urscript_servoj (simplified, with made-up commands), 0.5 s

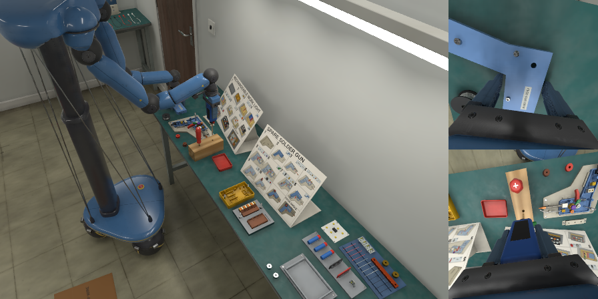R joints -12 28 84 0 -112 -11, 580 -105 258, 0 0 -100, -40 91 0, 46. L joints 20 1 79 0 -80 -90, 408 332 21, 0 0 -100, 94 33 0, 77. Torso joints 836. Base. Camera 403 -1487 1289, 13 72 -68, 99 -17 1
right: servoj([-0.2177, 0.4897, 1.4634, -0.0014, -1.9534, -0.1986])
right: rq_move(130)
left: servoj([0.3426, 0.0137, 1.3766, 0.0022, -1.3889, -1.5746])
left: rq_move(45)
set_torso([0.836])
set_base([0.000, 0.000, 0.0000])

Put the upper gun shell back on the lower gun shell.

right: servoj([-0.2180, 0.4894, 1.4676, -0.0014, -1.9567, -0.1984])
right: rq_move(157)
left: servoj([0.3419, 0.0146, 1.3765, 0.0019, -1.3897, -1.5734])
left: rq_move(153)
set_base([0.000, 0.000, -0.0001])
